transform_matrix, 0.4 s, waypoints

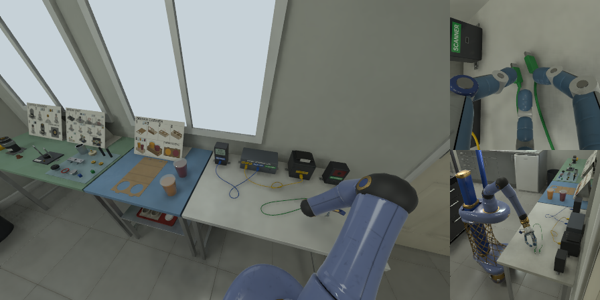R 577 -265 49, 54 -61 -58, -39 43 -81, 22, tips 0 -19 146, 16 9 146, -16 9 146. Base. Camera 24 169 780, 77 16 -62, 20 -98 0
matrix: -0.740 -0.395 0.544 0.577 -0.672 0.426 -0.605 -0.265 0.007 -0.814 -0.581 0.049; gripper: 0.022; thumb: 0.000 -0.019 0.146; index: 0.016 0.009 0.146; middle: -0.016 0.009 0.146
base: 0.000 0.000 0.000

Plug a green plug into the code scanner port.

matrix: -0.740 -0.395 0.544 0.596 -0.673 0.425 -0.606 -0.286 0.008 -0.814 -0.580 0.031; index: 0.016 0.010 0.146; middle: -0.016 0.010 0.146
